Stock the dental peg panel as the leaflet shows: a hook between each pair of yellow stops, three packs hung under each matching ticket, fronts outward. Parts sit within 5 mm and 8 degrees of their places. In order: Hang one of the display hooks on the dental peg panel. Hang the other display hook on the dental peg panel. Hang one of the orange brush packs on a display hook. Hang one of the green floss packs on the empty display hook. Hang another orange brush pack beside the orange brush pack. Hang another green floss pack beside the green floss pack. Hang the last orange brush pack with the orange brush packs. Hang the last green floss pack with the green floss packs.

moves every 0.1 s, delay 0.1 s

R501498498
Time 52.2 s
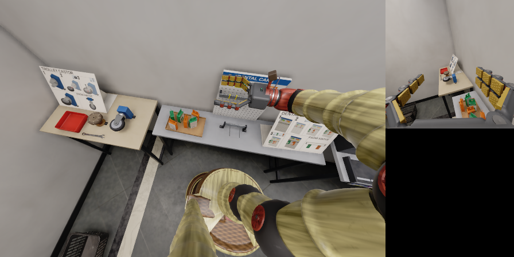C565 R522598336406512531533517593132e550524241

B499503500
B498509500
R499499499 B496518500
B494528500
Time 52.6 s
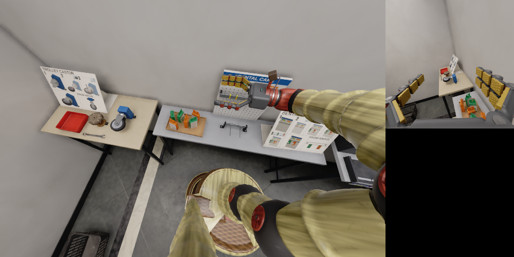C565 R522598335406512531533517593132e548524241

B492537500
B491545500
B489550500
B488554500
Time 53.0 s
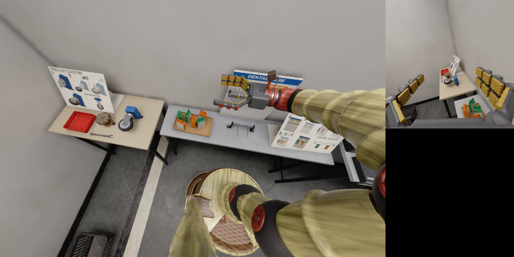C565 R522598335406512531533517593132e550524241

B488556500
B488557500
B488556500
B488553500
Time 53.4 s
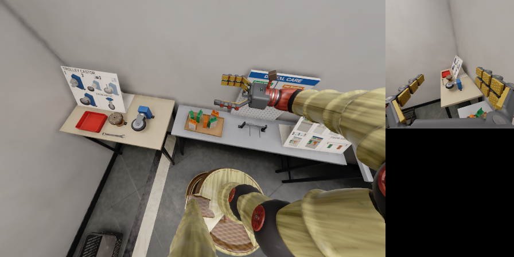C565 R522598336406513531533517593132e550524241

B490547500
B491540500
B493533500
B495524500
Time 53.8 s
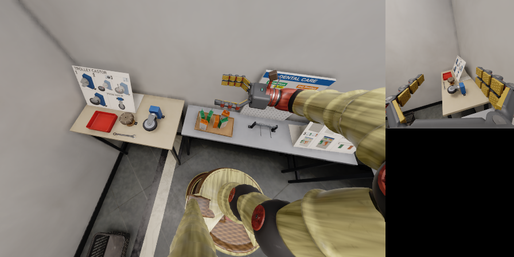C565 R523598336406513531533517593132e552524241

B497514500
hold
hold
hold
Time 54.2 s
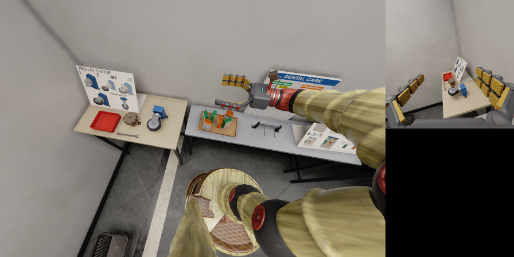C565 R523598336406512531533517593132e551524241

hold
hold
hold
hold
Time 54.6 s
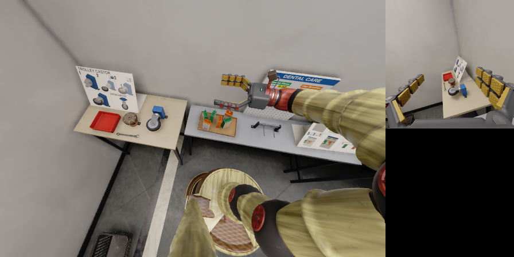C565 R522598336406512531533517593132e550524241

hold
hold
hold
hold
hold
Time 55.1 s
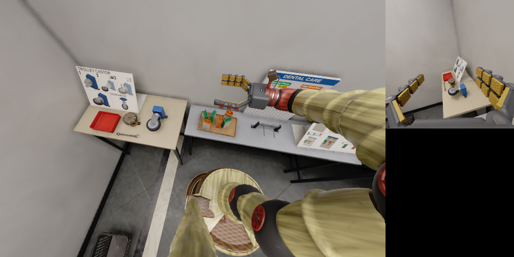C565 R522598336406512531533517593132e550524241

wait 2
R507504498500497496460
R514511497499494491460
R524522496498489485460
R531530494497486480500
R536536493498483477500
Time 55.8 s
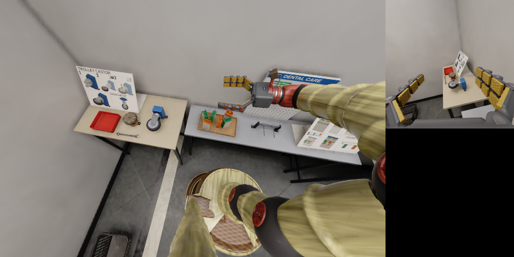C565 R529605335406526521525515596132e554525248

R538537493499482475460
R539538493501481474460
R539537493502481473460
R538537493504481473460
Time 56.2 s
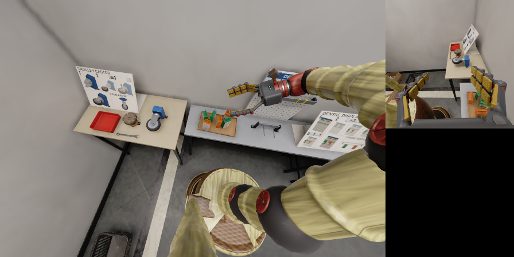C565 R543620332417556498505510599104e558526255

R538537493505481474460
R539538493507481474460
R539538494508481475460
R539537495509480475462
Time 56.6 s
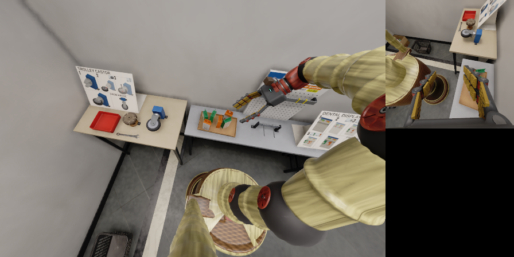C565 R559636330444581485481505598067e558527258

R539536495510480476500
R539536495512480476500
R539537494514480477500
R539536495515480478500
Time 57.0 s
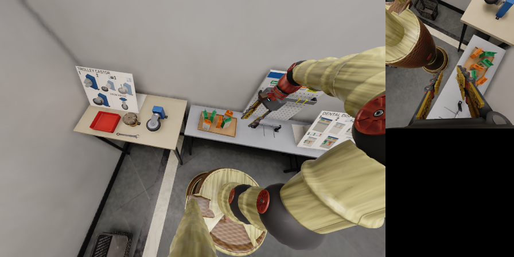C565 R575651328476596486457502590034e556527255

R539537495516480478500
R540537496517480479500
R539536496518479480500
R539536497519479481500
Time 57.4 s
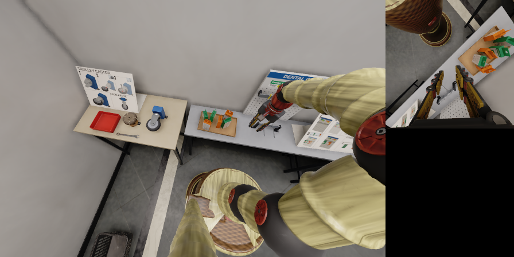C565 R591666327505600505434499575034e555528251

R538536497519480482500
R539537497520481484500
R539536497521481485500
R541537496522482486500e557515540
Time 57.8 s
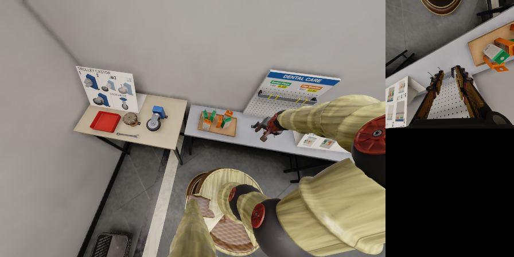C565 R606681327522592534416500555034e562530258

R539540498525479489500
R539541497526480490500
R537536499524483491500
R530533502520486493500
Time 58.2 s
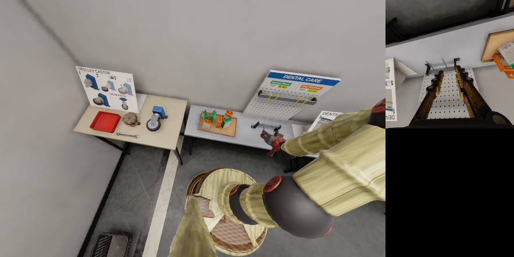C565 R621697327521572566405499531034e594547268

R523529506516490495500
R513521511510494497500
R505514512
R500505509
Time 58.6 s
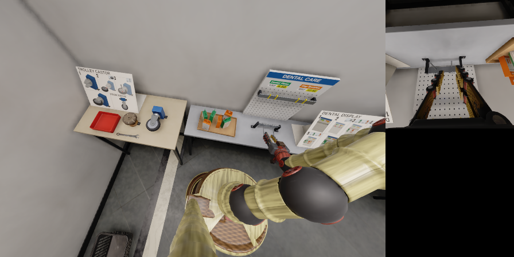C565 R628708330515557581402499518034e611564271

R498501503
hold
hold
hold
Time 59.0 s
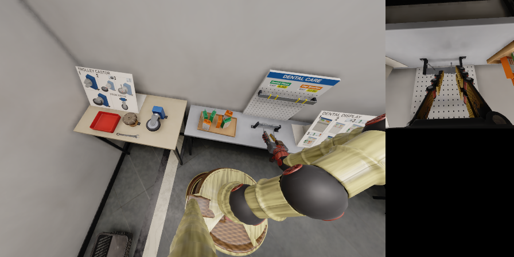C565 R629709332515557581402500519034e612565272

hold
hold
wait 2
R498497498
hold
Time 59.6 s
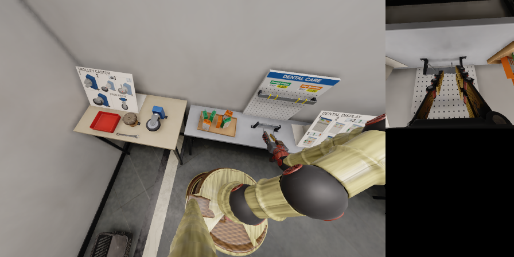C565 R629709332515557581402500519034e612565272

R498497499
hold
hold
hold
R499502505
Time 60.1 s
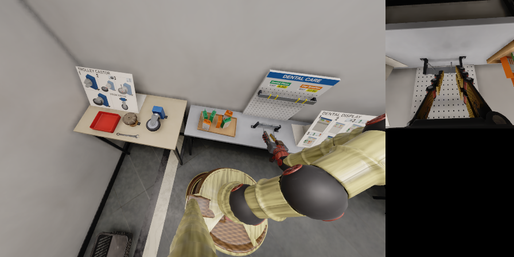C565 R629709332515557581402500519034e612565272

R498506511
R499512520
R499515526
R501517528
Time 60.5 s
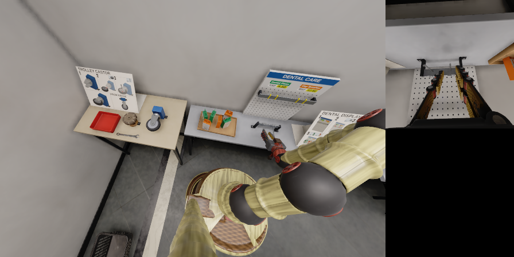C565 R629713339515557581402500519034e612569279

R502515525
R502511518
R501506511
R501502505
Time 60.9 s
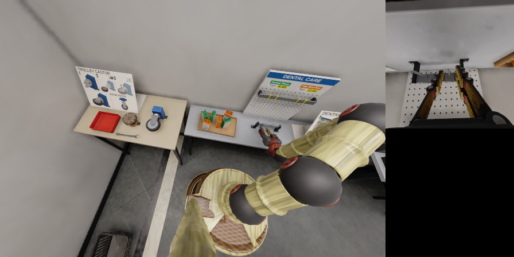C565 R630719347515557581402500519034e612575285

hold
hold
R499498500
hold
hold
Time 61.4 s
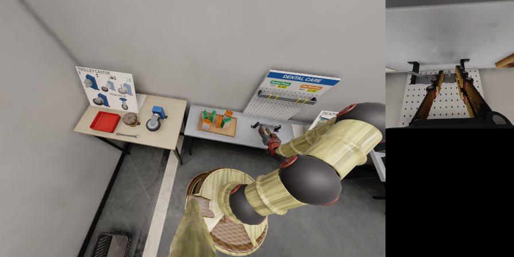C565 R630719348515557581402500519034e612575286

hold
R499498499500500499466
hold
hold
hold
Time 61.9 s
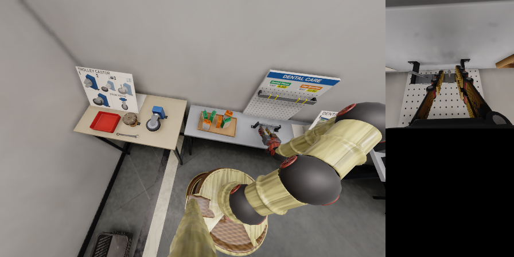C565 R630719348516557580402501519034e612575286

hold
hold
hold
hold
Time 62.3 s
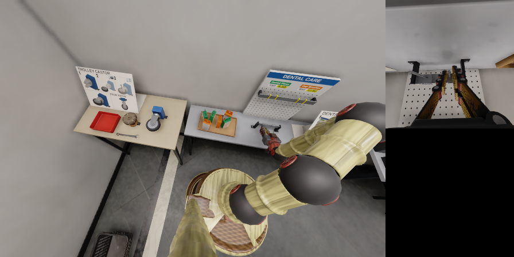C565 R630719348516557580402501519006e612575286

hold
hold
hold
hold
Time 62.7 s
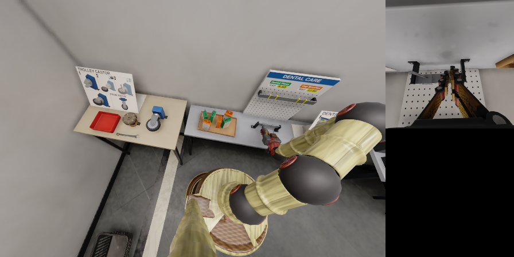C565 R630719348516557580402501519003e612575286

R499497499
R499490499
R499481499
R498470499
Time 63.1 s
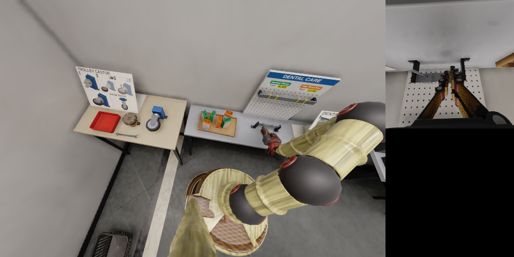C565 R630716347516557580402501519003e610572285

R497462500
R495454503
R494447506500500500500
R491445509
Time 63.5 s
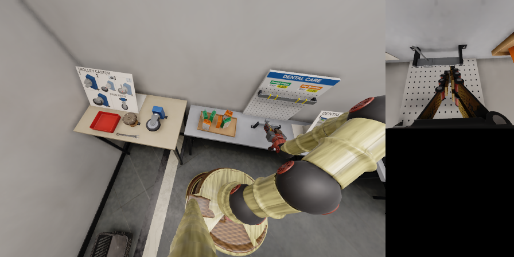C565 R629700349516557580402501519003e600557279

R489445511
R486445513500500500500
R486445514
R486446515
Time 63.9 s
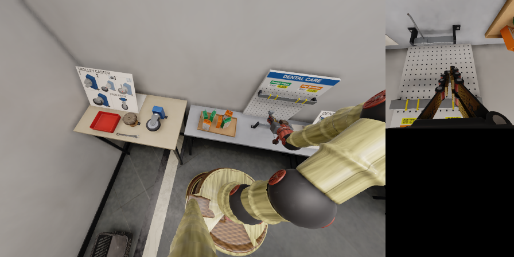C565 R624678354516558580402501519003e584541270

R487449516499500500500
R491454518
R494461518
R498473517
